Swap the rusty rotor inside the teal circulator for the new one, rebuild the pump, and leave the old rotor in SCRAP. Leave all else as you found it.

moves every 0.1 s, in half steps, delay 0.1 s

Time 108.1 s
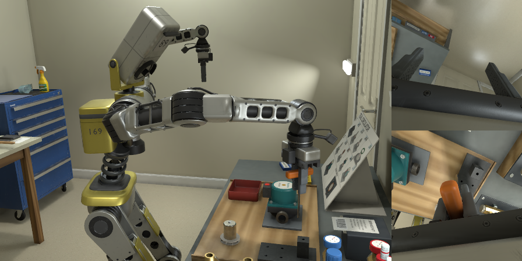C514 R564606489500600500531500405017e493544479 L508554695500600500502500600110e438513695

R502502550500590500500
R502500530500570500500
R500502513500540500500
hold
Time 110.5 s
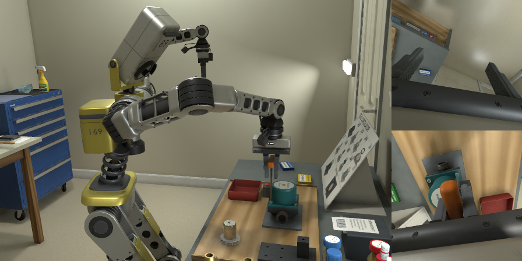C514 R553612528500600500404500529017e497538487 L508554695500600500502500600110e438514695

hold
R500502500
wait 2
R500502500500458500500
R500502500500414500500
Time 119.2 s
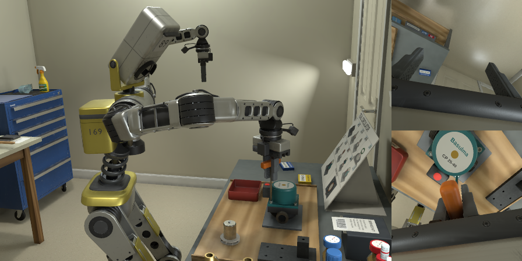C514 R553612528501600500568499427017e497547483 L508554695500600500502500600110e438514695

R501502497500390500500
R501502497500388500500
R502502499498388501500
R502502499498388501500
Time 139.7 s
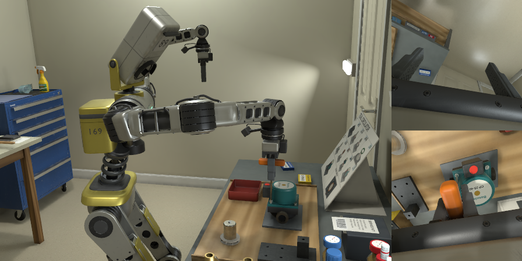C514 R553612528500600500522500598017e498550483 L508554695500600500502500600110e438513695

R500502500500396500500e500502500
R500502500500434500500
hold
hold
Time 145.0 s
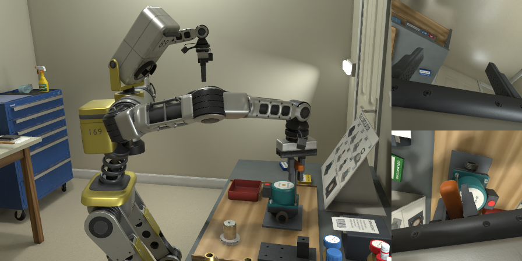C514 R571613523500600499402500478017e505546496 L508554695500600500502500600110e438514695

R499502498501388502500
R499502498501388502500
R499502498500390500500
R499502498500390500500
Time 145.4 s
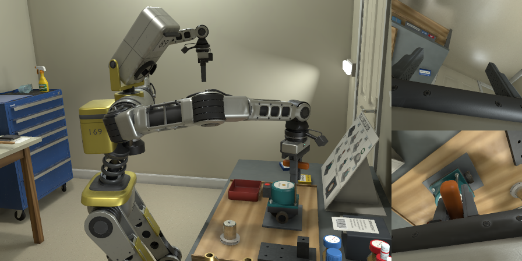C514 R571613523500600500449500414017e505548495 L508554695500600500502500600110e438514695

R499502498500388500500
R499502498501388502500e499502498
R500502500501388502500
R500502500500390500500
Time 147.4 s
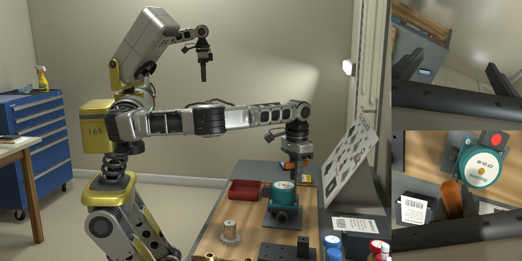C514 R571613523500600500473500596017e505555493 L508554695500600500502500600110e438514695

R500502500500500500500
hold
R500500500501504502500
R502494499501518502500
R500488500500536500500
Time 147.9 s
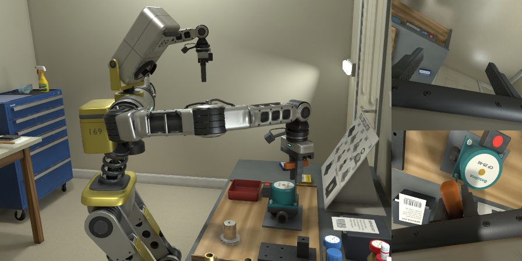C514 R571613522500600500473500596017e505555493 L508554695500600500502500600110e438514695

R500488500500564500500
R500494500500590500500e498490501
R500498500500604500500
R500498500500606500500
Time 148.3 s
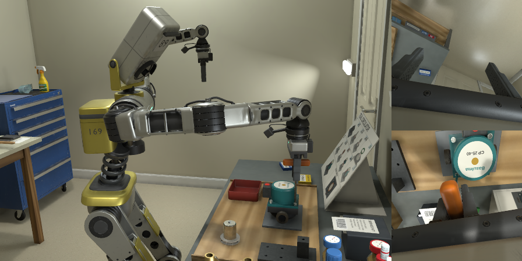C514 R571611522500600500525500597017e505554493 L508554695500600500502500600110e438514695

R500500500500604500500
R500500500500604500500
R500500500500606500500e496488500
R500500500500606500500
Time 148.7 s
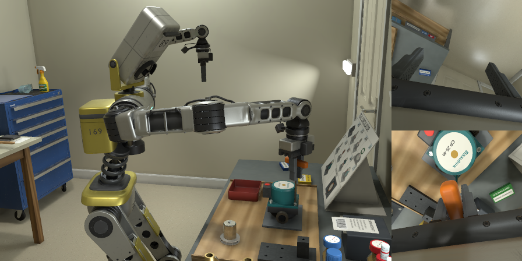C514 R571611522500600500585500552017e505553493 L508554695500600500502500600110e438514695

R498498501500604500500
R498500501500604500500
R499500498500606500500
R500500500500606500500
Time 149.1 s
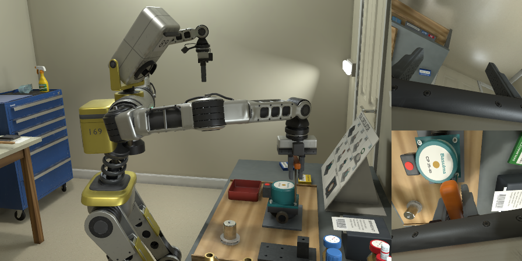C514 R571611522500600500597500478017e505551494 L508554695500600500502500600110e438514695

R500500500500606500500
R498500501500606500500
R498500501500606500500e500484504
R500500500500604500500
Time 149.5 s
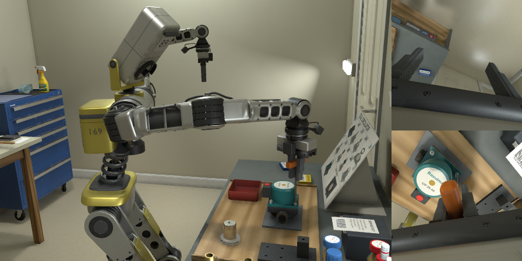C514 R571611522500600500554500416017e505550494 L508554695500600500502500600110e438514695

R501498502500604500500
R500500500498606501500
R500500500498606501500
R501498502500606500500
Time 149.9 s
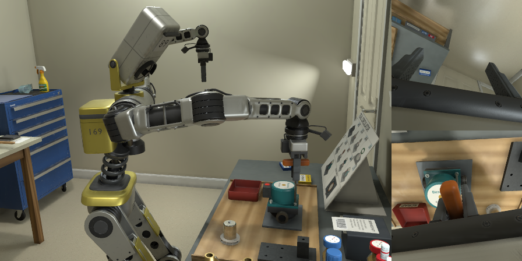C514 R571611523500600500479500402017e505548495 L508554695500600500502500600110e438514695

R501498502500604500500
R500500500500604500500
R500500500500606500500
R500500500500606500500
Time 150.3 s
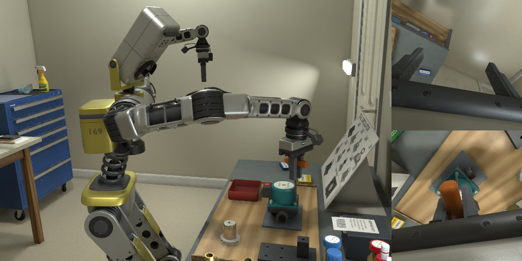C514 R571611523500600500417500444017e505546496 L508554695500600500502500600110e438514695

R501500502500606500500
R501500502500600500500e499486507
R502506499500578500500
R502512499500552500500
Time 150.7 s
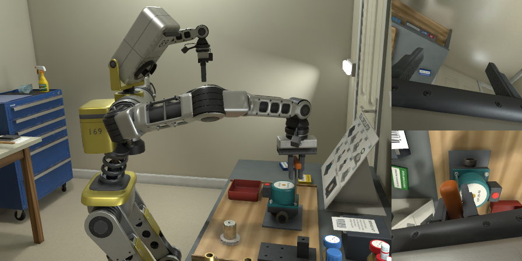C514 R571611523500600500401500515017e505545496 L508554695500600500502500600110e438514695

R499512498500526500500
R500506500
hold
R500502500500500500500
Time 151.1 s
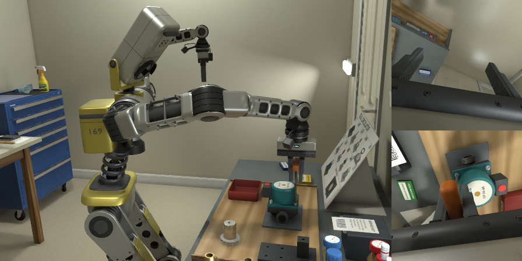C514 R571613523500600500405500531017e505544497 L508554695500600500502500600110e438513695

hold
hold
R500502500500454500500
R500502500500408500500
R498502501500390500500
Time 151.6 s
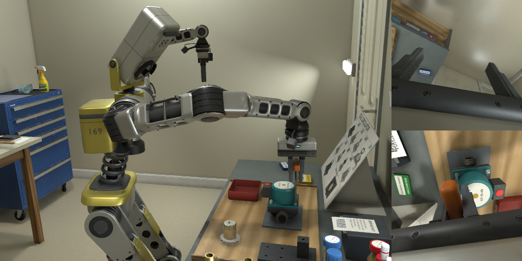C514 R571613523500600500402500520017e505545497 L508554695500600500502500600110e438513695

R498502501500388500500
R500502500500388500500
R500502500500388500500
R500502500500388500500
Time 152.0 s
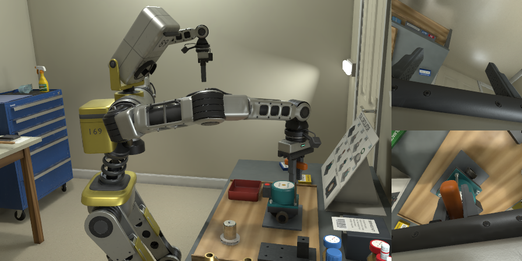C514 R571613523500600500425500434017e505547495 L508554695500600500502500600110e438513695

R500502500500388500500
R499502498500388500500e501504497
R499502498500388500500
R499502498500388500500
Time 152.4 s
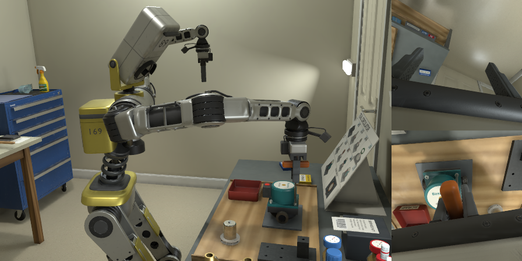C514 R571613523500600500497500400017e505549495 L508554695500600500502500600110e438514695

R502502499501390502500
R502502499501390502500
R500502500500388500500
R500502500502388499500
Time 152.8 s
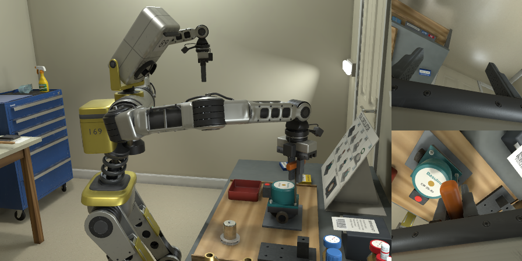C514 R571613522500600500571500429017e505551494 L508554695500600500502500600110e438514695

R502502499500388500500
R502502499500388500500e503504501
R502502499500388500500
R500502500500388500500
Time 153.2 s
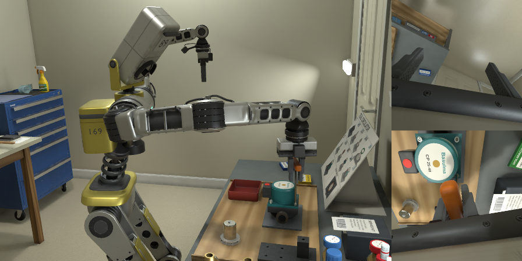C514 R571612522500600500600500504017e505552493 L508554695500600500502500600110e438514695

R500502500500388500500
R503502501500388500500
R503502501500388500500
R501502502500388500500e501498502
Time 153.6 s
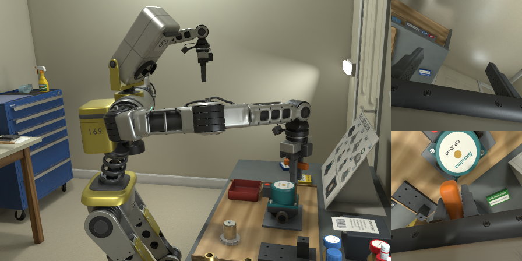C514 R571612522500600500565500576017e505553493 L508554695500600500502500600110e438514695

R501502502500390500500
R501502502500388500500
R501502502500396500500
R500502500500434500500
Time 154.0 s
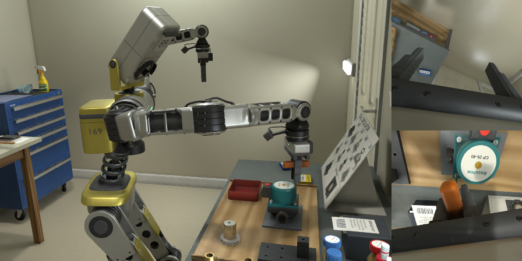C514 R571612523500600500490500599017e505554493 L508554695500600500502500600110e438514695

R500502500500474500500
hold
hold
R500494500500518500500
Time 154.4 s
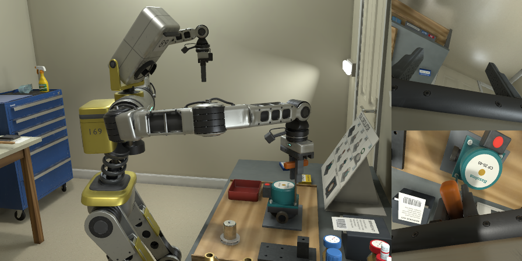C514 R571612523500600500470500595017e505554493 L508554695500600500502500600110e438514695

R500488500500538500500
R500488500500566500500
R500494500500590500500
R502498499500602500500
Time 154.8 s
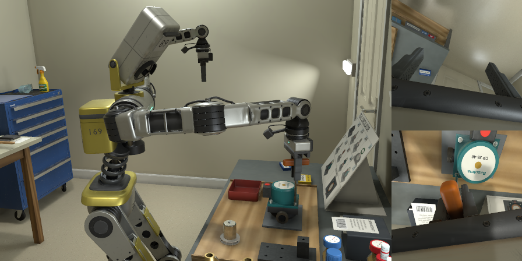C514 R571611523500600500506500600017e505553493 L508554695500600500502500600110e438514695

R502500499500606500500
R500500500500606500500e496490500
R497500499502606499500
R500498500502604499500
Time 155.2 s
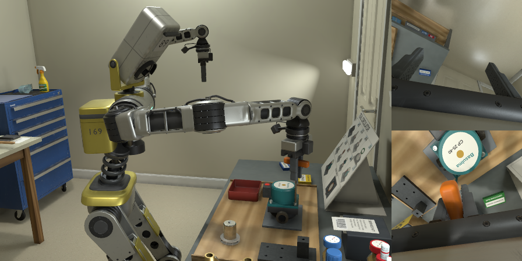C514 R571611522500600500574500568017e505552494 L508554695500600500502500600110e438514695

R499500498500604500500
R500500500500606500500
R498500501500606500500
R498500501500606500500
